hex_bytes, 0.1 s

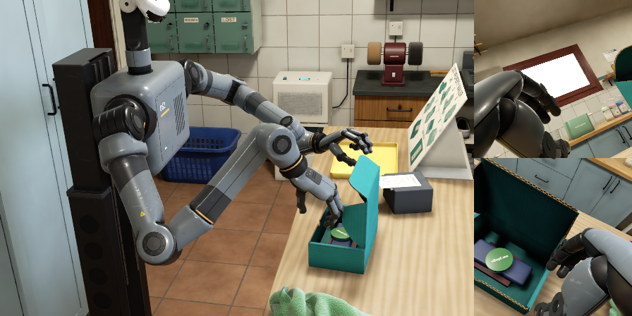R 150 688 1268, -6 96 27, 95 14 -28, 46, tips 17 15 123, 26 78 125, 6 78 124, -15 78 121. L 314 691 1582, 64 45 -62, -44 88 17, 33, tips 17 -22 124, 26 -72 125, 6 -72 124, -13 -40 67. Base. Camera 1688, -2 39 92, 100 5 0

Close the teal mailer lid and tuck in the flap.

7A385D73181F89C8538418008008008008008008008008008008008007E285082180D73D78BA73800800800800800800800800800800800800800800800
